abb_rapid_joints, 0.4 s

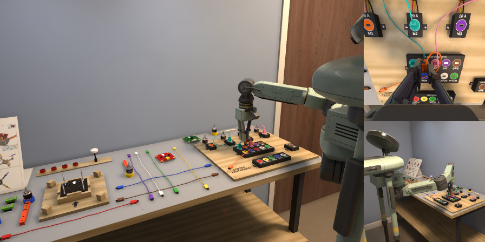R joints 55 102 -80 96 -78 98 -137, 741 -52 80, 0 0 -100, -1 -100 0, 12. Torso joints 591. Base. Camera -172 634 539, 88 -35 -31, -38 -92 -5
MoveAbsJ [55.0,101.5,-80.4,96.0,-77.7,98.0,-136.7], vmax, fine, tool0;
g_MoveTo 12.0;
Set_torso [591.5];
Set_base [0.0,0.0,0.0];

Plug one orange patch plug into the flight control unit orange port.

MoveAbsJ [54.9,100.7,-81.3,96.2,-78.5,97.2,-136.8], vmax, fine, tool0;
g_MoveTo 6.9;
Set_base [0.2,0.2,0.0];
